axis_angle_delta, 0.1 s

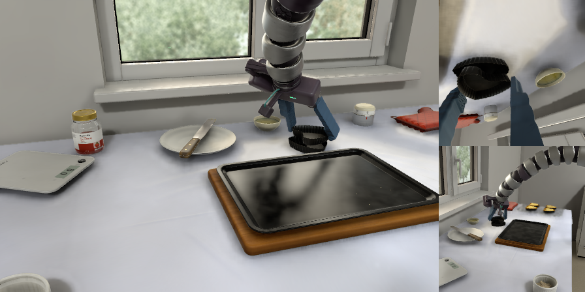R 838 132 51, 58 -19 -79, 42 90 9, 100. Camera -72 229 370, 91 11 -39, 12 -99 -1

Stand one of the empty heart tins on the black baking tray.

position: -1.8 -0.4 2.0; rotation: -0.05 0.07 -1.00 1.0; gripper: 9.4
